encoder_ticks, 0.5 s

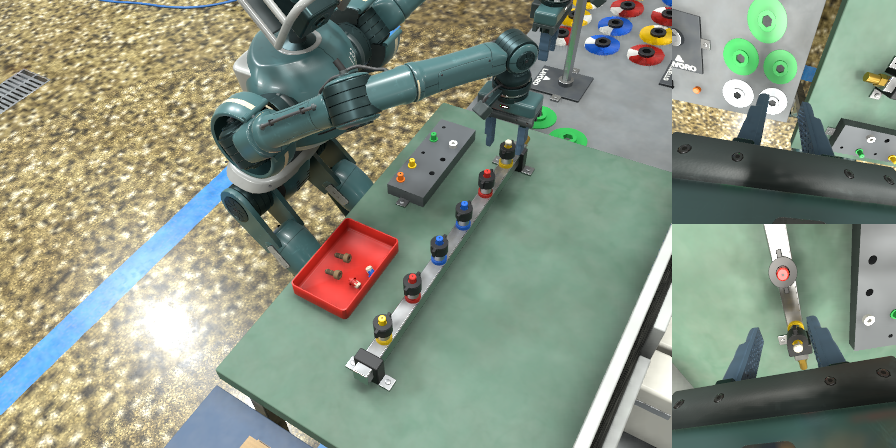R joints 125 -2 -113 61 -49 89 -35, 495 35 150, 1 -1 -100, -100 -1 -1, 51. L joints 132 56 -114 89 -68 103 -149, 454 347 167, 0 0 -100, 2 -100 0, 34. Torso joints 248. Base. Camera 820 -873 986, -44 50 -74, 82 56 -11
3468,2026,757,2743,1491,3056,1645,51,3552,2691,753,3061,1274,3219,353,34,248,0,0,2048

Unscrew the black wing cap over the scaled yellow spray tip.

3444,1935,772,2652,1494,3070,1660,51,3552,2690,753,3061,1275,3219,354,34,248,0,0,2048
